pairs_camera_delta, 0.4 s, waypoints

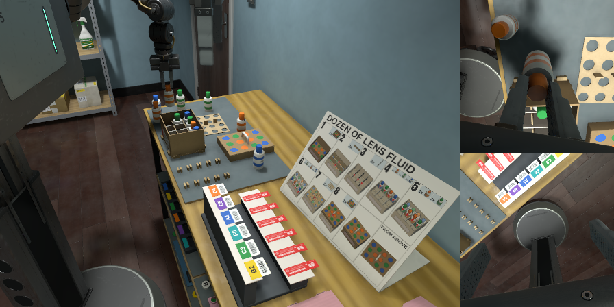R -31 -183 550, -1 82 57, -9 57 -82, 110. L -256 -280 1331, 0 82 58, 99 -6 9, 21. Base. Camera 730, 1 -82 -58

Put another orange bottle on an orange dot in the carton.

R: position x=+1 y=+1 z=+0 | L: position x=+47 y=+24 z=-109 rotation rx=-0.1 ry=-0.1 rz=+0.3 grip=-21 | base forward=+0 left=+0 turn_left=+0.0
